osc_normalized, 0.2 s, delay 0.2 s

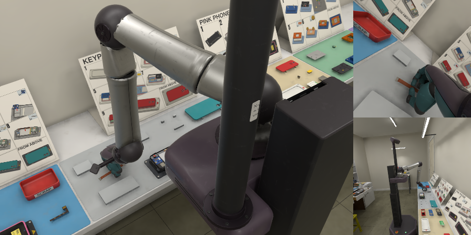R 451 201 -5, 5 0 -100, 99 9 5, 0, tips 18 36 105, 19 55 107, 7 44 72, -10 40 63, -21 39 57. Base. Camera -321 424 904, 64 -40 -66, -55 -84 -2

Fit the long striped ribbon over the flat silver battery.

[-0.001, 0.002, 0.038, 0.000, 0.000, 0.000, 1.00, 0.000, 0.000, 0.000, 0.000, 0.000, 0.000, 0.000, 0.000, -0.017, 0.001, -0.001, -0.017, -0.001, 0.007, -0.009, 0.000, 0.000, 0.000]
